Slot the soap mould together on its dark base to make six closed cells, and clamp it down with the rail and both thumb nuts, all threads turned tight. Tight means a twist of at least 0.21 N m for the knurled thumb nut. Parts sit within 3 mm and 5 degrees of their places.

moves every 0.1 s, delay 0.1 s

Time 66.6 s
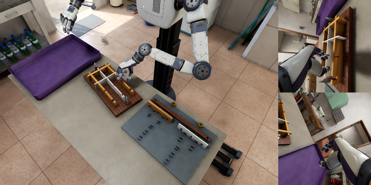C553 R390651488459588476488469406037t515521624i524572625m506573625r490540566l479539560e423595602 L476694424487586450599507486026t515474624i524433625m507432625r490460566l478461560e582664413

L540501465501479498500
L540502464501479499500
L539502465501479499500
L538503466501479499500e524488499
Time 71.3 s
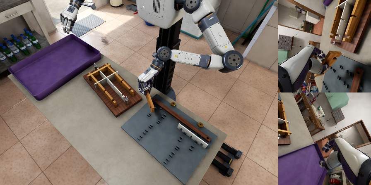C553 R390651488459588476488469406037t515521624i524572625m506573625r490540566l479539560e423595602 L508682392509588454598500520007t515465624i524443625m506443625r490459557l478460552e609644407

L480498511501520500500
L480499511500520500500
L480499511500520501500
L480500510500520501500
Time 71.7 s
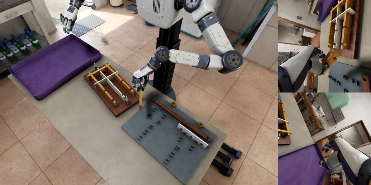C553 R390651488459588476488469406037t515521624i524572625m506573625r490540566l479539560e423595602 L499681396496588453600500492007t515465624i524443625m506443625r490457556l478459551e606643404

L480499510500520500500
L481500510500520500500
L481501510500520500500
L481504509500520501500
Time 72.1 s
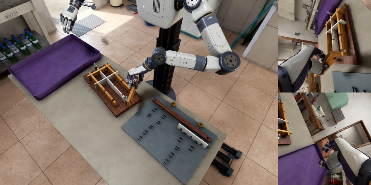C553 R390651488459588476488469406037t515521624i524572625m506573625r490540566l479539560e423595602 L491681400483588456594500465007t515465624i524443625m506443625r490457556l478459551e602642401

L481506509501520500500
L483508509501520500500
L484509508500519500500e484497493
L487511506500518500500
